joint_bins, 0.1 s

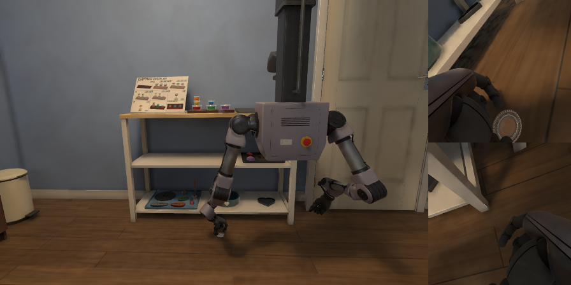R joints -33 21 114 43 -61 53, 240 -244 200, -16 80 -58, 66 -36 -66, 33, tips 15 13 111, 24 80 112, 5 44 74, -11 40 66, -27 37 60. L joints -7 16 64 63 -43 -83, 308 315 20, 1 0 -100, -70 71 0, 25, tips 16 -19 113, 23 -74 114, 5 -44 72, -11 -40 65, -27 -38 58. Torso joints 31. Base. Camera -1047 358 913, 98 -1 -20, -1 -100 -2

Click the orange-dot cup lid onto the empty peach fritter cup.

128 128 128 128 128 128 89 128 128 128 128 128 128 128 128 128 128 128 128 128 128 128 129 127 125 129 129 125 91 128 128 128 128 128 128 128 128 128 128 128 128 128 128 128 128 128 128 128
